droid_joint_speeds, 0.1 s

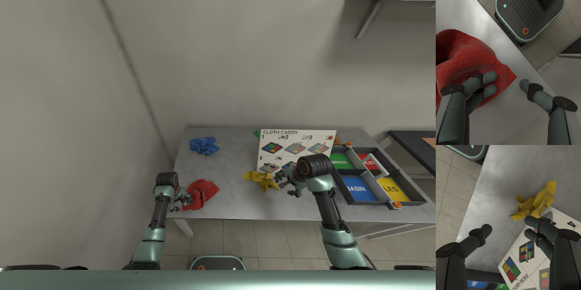R joints -1 21 121 21 -108 -19, 427 -303 1002, 18 0 -98, 85 50 15, 50, tips 0 -34 145, 12 33 147, -12 33 147. L joints 0 -5 92 1 -98 -46, 395 184 840, -10 -10 -99, -69 72 -1, 34, tips 0 26 144, 12 -26 146, -12 -26 146. Torso joints 861. Base. Head 0 49. Camera 131 0 1620, 66 0 -75, 0 -100 0

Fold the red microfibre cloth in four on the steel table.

[0.00, 0.00, 0.00, 0.00, 0.00, 0.00, 0.61, 0.000, 0.000, 0.000, 0.000, 0.000, 0.000, 0.000, 0.000, 0.000, 0.01, 0.02, -0.18, 0.02, 0.17, 0.00, 0.65, 0.000, 0.000, 0.000, 0.000, 0.000, 0.000, 0.000, 0.000, 0.000, 0.000, 0.000, 0.000, 0.00, 0.00, 0.00]
